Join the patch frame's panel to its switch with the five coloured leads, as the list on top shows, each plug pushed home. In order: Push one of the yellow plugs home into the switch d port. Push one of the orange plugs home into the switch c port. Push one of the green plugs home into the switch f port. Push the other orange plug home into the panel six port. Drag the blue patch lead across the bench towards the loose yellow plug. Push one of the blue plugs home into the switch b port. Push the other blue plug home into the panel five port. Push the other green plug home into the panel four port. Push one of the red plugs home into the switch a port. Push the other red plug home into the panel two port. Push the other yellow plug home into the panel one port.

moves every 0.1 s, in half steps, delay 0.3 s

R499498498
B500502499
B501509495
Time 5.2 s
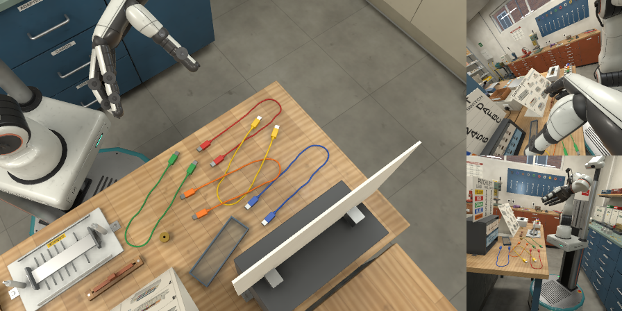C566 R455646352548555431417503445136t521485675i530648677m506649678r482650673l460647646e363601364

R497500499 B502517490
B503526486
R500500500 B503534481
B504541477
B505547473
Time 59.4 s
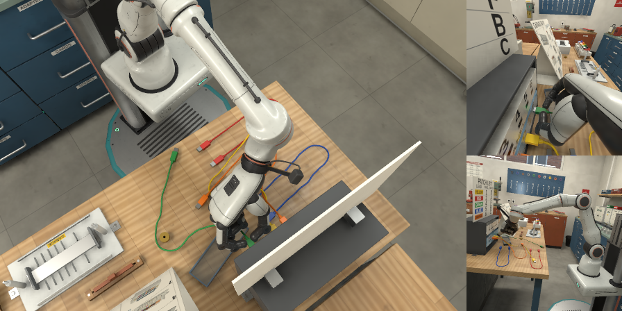C566 R498723294525585454411501454001t526551654i526581657m509564589r486562579l468560572e445640418

Ri498482489
Rt504517492
R500500500t505516492i500483490
R503498497t504517491i498482488
R505498494t504518491i495481488
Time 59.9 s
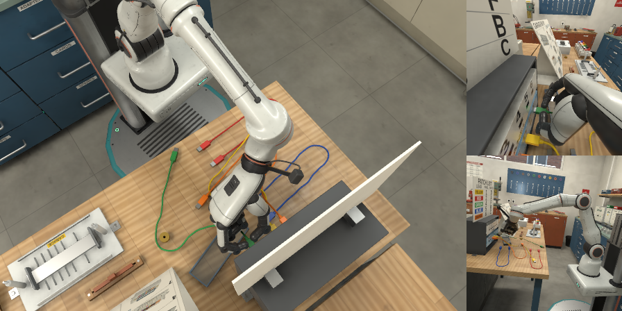C566 R498723294525585454411501454000t525551654i531580656m509564589r486562579l468560572e445640418

R508496491t506518491i494481487
R506496492i497482488
R504502493
R504504493t508518491i501482489
R506500492
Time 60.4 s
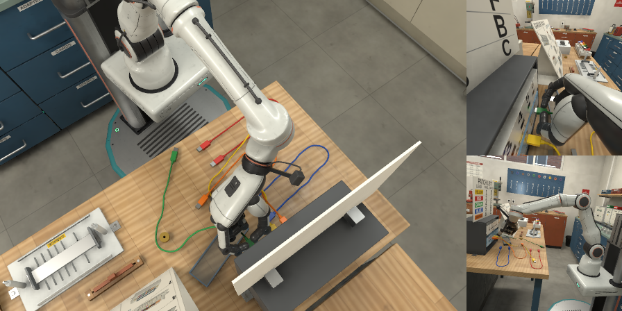C566 R499722293524585454411501454000t524551654i529581656m509564589r486562579l468560572e446641417

R506498492
R505500494500502500500i497481488
hold
R500502500
R496504505t507519490i502484490
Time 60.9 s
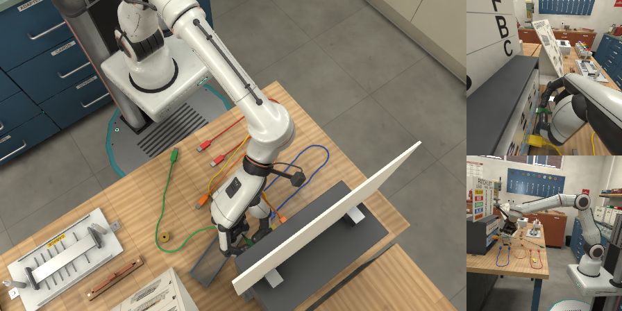C566 R499722293524585454411501455000t525551654i533580656m509564589r486562579l468560572e446641416

R496504505
R496502505
hold
hold
Rt503518491i503486492
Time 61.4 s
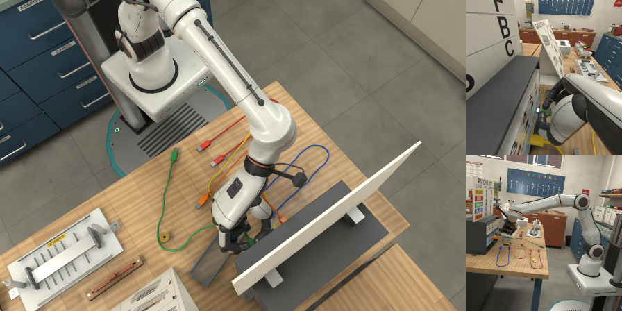C566 R499722293524585454411501455001t529550655i526580656m509564589r486562579l468560572e446641416

Rt501508497i501493497
Rt500499500i500501500
hold
Rt500498500i500502500
Rt500497500i500503500
Rt500496500i500503500
hold
Ri499501500
R498498506499500502500t499497500
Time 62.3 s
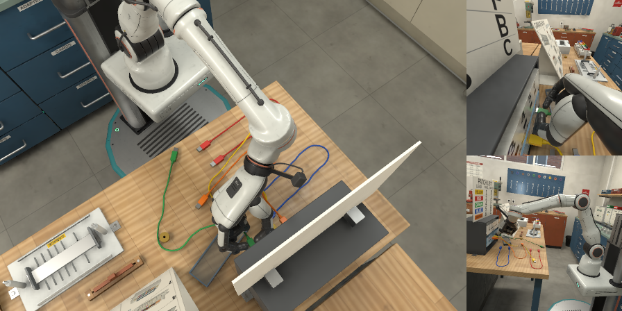C566 R499723293524585454411501455006t530547654i526584656m509564589r486562579l468560572e446641416

R495500512499498504500
R493502518498498509500
R490504523498498512500t499498501
R493508520498498512500
R497512510498498509500t498499501
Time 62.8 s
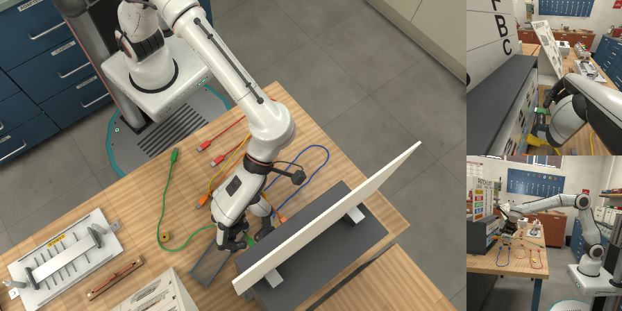C566 R498722295521586453411497454009t530545654i525585656m509564589r486562579l468560572e445640418

R499508502498498506500
hold
Rt498500501
hold
Rt494502500m500498508r500497507l501497506
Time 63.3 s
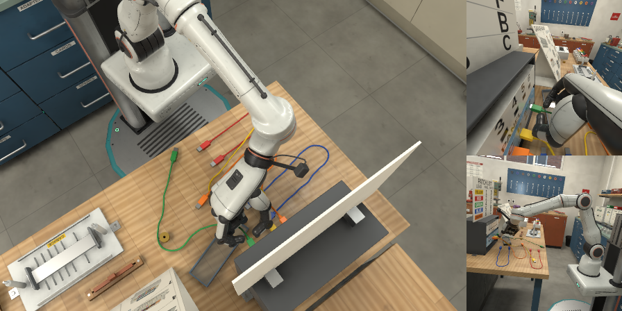C566 R497724297518586453412493453009t530544655i525585656m509564589r486562579l468560572e446640419

R497506500t495506500i501496501m500498517r500495514l502496512
R496506499i500496501
Rt499504500i500495500
Rt500504500i501494500
R498496499
R495492496t500500499i500499499
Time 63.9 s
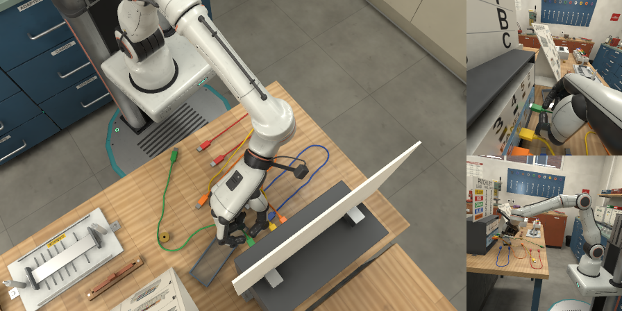C566 R497725297517586453412492453000t524551655i526580657m509562605r486557593l470556584e446640418

R498492493t501508495i501492494m500500498r500501498l500500498
R505492491t503515492i503485491m500499495r500500496l501500496
R508494491t504520490i504481489r500500496
R510492488t504520490i504480488m500500495r500500496l501501496
R512494486m500500495r500501496l501501497
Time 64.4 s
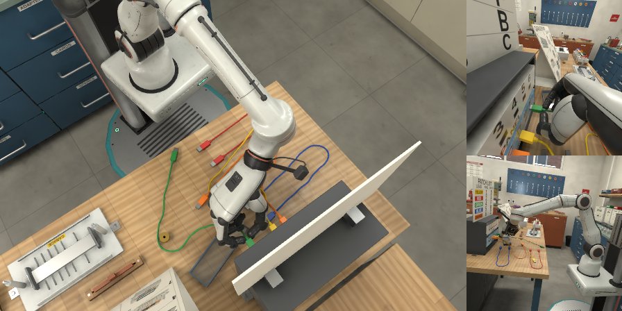C566 R496724296517587453412492453000t523552654i526579657m509562603r486557591l470556582e446640418

R513498485m500500496r500501496l501501497
Rm500500496r500501496l500501497
R510494485m500500496r500501496l500501497
R502494491m500500496r500501496l500501497
R496494499m500501496l500501497
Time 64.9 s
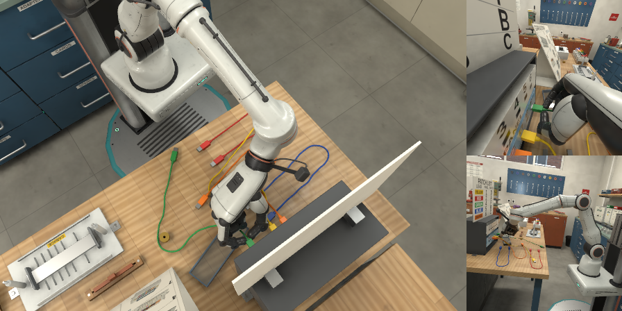C566 R497724295517586452412492453000t523553654i526579657m509562594r486558584l470558576e447641417

R496494502r499502498
Ri504481489m500502498l500501499
R497494500
Rt503520489i504481489r500502499
hold
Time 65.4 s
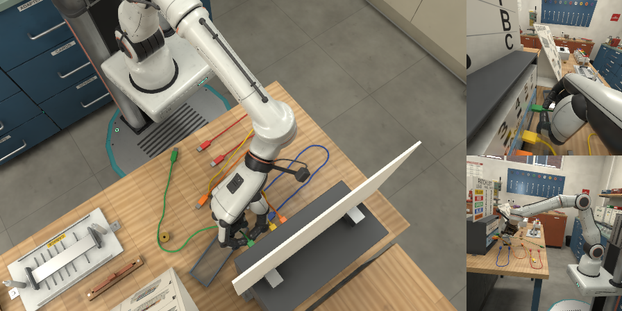C566 R497724295518586453412492453000t524553655i526577656m509564589r486560580l469560573e446641417

Rt503517491i503484491m500500502r500500501l501499501
Rt502508496i502494496m500500503r500500505l500500504
Rt500499499i498503499m500498512r500499508l501497509
Rt500495501i496507500m499500511r500497511l501498506
Rt501494501i498508500m499500509l500499503
Rt501496500i498504500m500500503r500498505l500500502
Ri499501500m500500502l500500502
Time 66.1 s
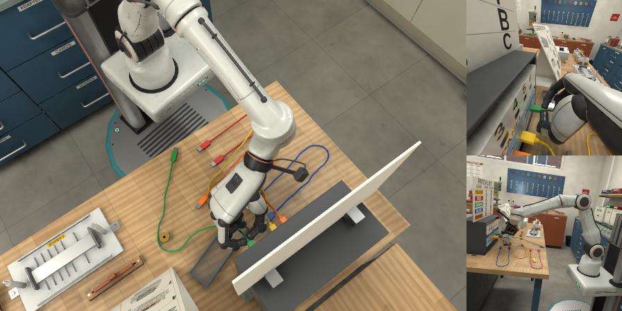C566 R497724295517586453412492453000t523553654i527579656m509562598r486560587l469557579e446641417

Rt500501500i500499500m500499502l500500502
Rt500501500l501499502
R499500502
Rm500500501
Rl500499501
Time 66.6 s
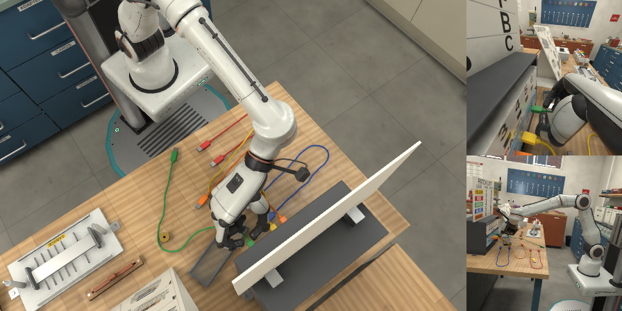C566 R497724295517586453412492453002t524549654i526584656m509562605r486557594l469556583e446641417

hold
R497494503
R495490506
R490478512500502500500
R485466521t500498500i500501500
R480464530500510497500i499502500
R477472536500518494500
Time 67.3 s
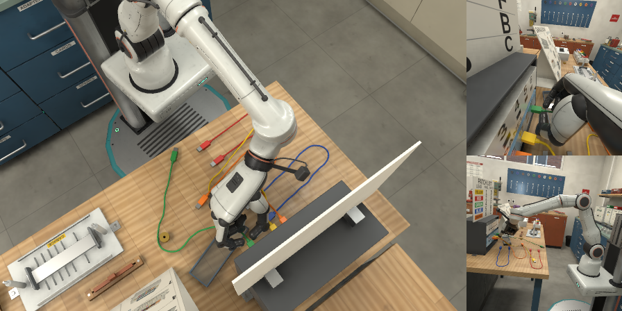C566 R496722296517586452412492453002t524549654i526584656m509562605r486557594l469555585e445640419

R475484539501526493500t500497500i499503500
R475494542504532493500t500499500i500501500
R475500542504536493500t500496500i499504500
R476504540502538494500
R475508542502538494500
